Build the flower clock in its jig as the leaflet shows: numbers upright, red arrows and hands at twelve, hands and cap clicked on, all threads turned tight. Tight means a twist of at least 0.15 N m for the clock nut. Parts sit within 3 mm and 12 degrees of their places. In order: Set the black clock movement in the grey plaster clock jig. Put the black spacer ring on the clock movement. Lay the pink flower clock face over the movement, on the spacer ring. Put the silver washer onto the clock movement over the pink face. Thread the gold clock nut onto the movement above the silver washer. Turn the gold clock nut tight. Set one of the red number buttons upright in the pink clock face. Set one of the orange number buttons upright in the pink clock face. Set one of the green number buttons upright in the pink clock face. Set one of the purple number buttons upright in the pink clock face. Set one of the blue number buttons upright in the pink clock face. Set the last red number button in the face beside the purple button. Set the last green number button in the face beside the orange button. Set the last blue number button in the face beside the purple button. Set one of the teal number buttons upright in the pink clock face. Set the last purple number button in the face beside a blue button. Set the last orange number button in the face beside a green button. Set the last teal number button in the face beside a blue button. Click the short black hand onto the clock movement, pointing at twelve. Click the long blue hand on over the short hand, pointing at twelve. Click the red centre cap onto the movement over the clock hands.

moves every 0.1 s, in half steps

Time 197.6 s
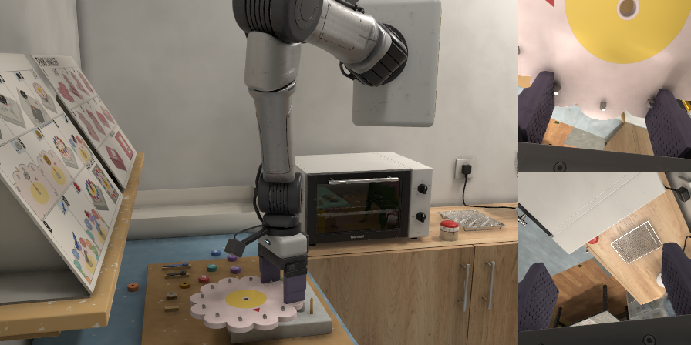C512 R613516725500600500527500596094e534472702 L510603470500600500464500593083e508480441

L497498520500568502500e463500526
L497498520498568502500e460500530
L497496522498568502500
L499496522500568502500
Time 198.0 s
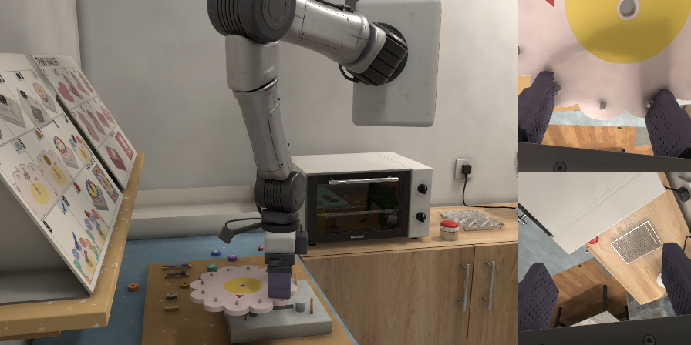C512 R613516725500600500527500596094e534472702 L510603475500600500516500599083e498480448

L499498520500568502500
L497498520500568502500e457504545
L497498522500568500500e457504547
L499496522500568500500e462504544
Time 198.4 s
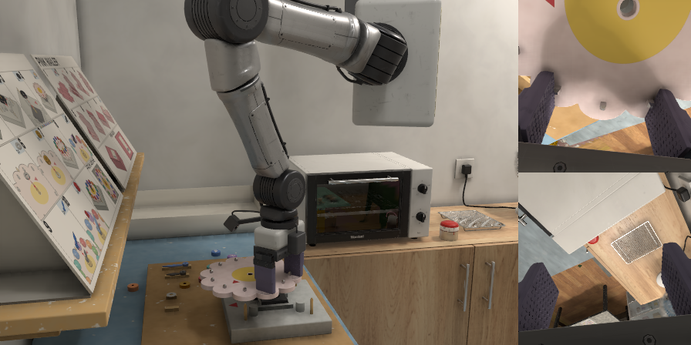C512 R613516725500600500527500596094e534472702 L510603480501600499564500577083e488481457

L499496520500568502500e474502532
L499498520502568502500e492504508
L499498520502566502500e507506490
L499496518502558502500e517506479
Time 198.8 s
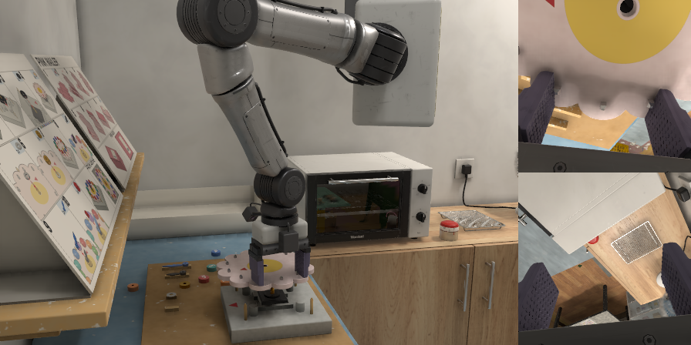C512 R613516725500600500527500596094e534472702 L510603484500600499594500535083e485482462

L499496514502546502500e519504477
L498498508502526502500e513502483
L498498504e509502489
L498498502502502500500e506498494
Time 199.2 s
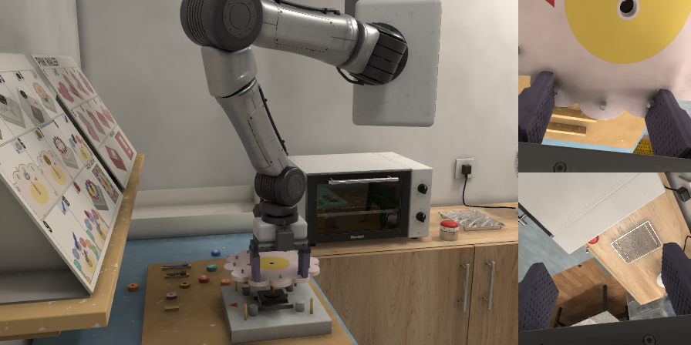C512 R613516725500600500527500596094e534472702 L510603486499600499598501519083e486483459

Le504496496
hold
L500496500e510500491
Le521500477
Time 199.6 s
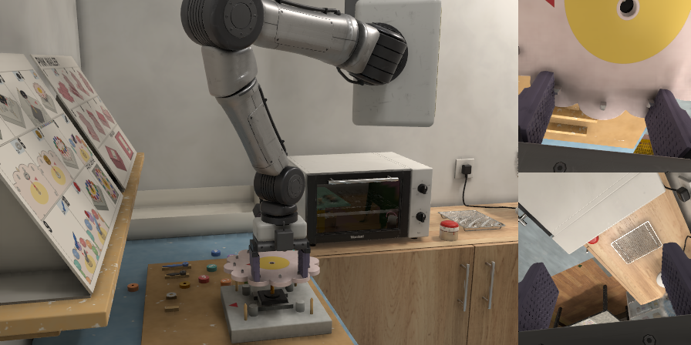C512 R613516725500600500527500596094e535472702 L510603486500600499598500519083e487483459

Le534504462
Le542508456
Le543508455
Le545510455
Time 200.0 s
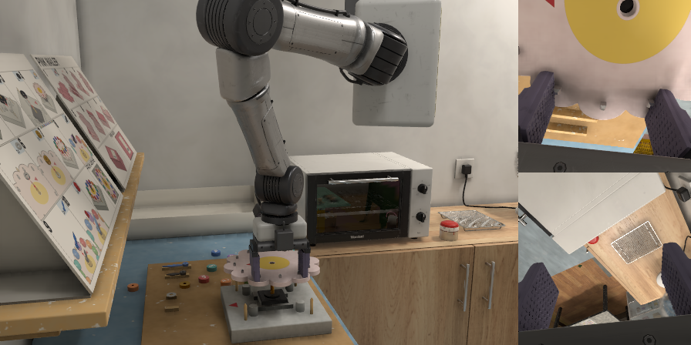C512 R613516725500600500527500596094e535472702 L510603486500600499598500519083e494484451

L500498500e549514455
Le553516455
Le556520457
Le556520459
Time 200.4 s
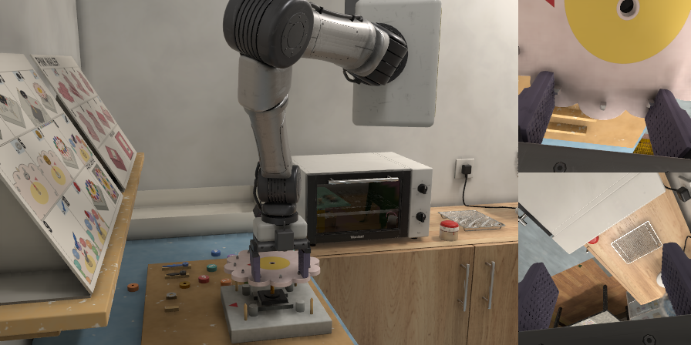C512 R613516725500600500527500596094e535472702 L510603486500600499598500519083e504488442

Le560526460
Le562528462
Le560528466
Le558534471
